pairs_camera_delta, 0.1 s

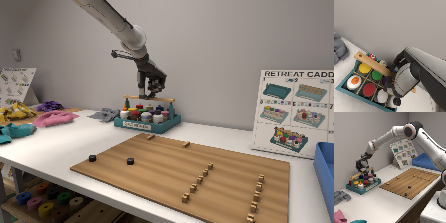R -86 -56 989, 0 97 22, 47 -20 86, 10, tips 24 43 154, 26 84 156, 9 64 89, -14 60 80, -31 59 72. Base. Camera 298, -1 -97 -23

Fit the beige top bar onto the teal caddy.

position x=+0 y=+3 z=+1 grip=-10 thumb thumb_x=+1 thumb_y=+11 thumb_z=-4 index index_x=+2 index_y=-11 index_z=-5 middle middle_x=+0 middle_y=+0 middle_z=+0 ring ring_x=+0 ring_y=+0 ring_z=+0 little little_x=+1 little_y=+0 little_z=+0 | base forward=+0 left=+0 turn_left=+0.0
